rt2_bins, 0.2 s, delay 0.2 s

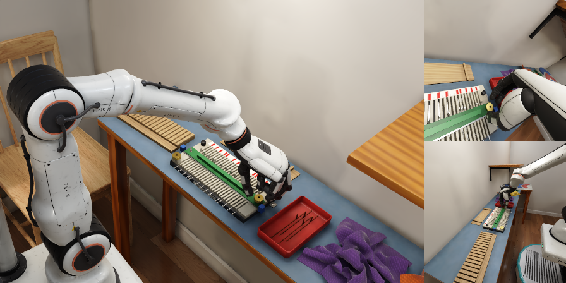R 538 -84 66, 0 0 -100, 74 -67 0, 31, tips 20 40 176, 34 92 178, 9 92 178, -14 57 88, -30 56 79. Base. Camera -181 -648 936, 53 57 -62, 77 -63 8

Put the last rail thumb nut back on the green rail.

0 127 133 128 128 128 131 198 128 128 128 128 128 128 128 128 128 128 128 130 128 128 129 128 128 128
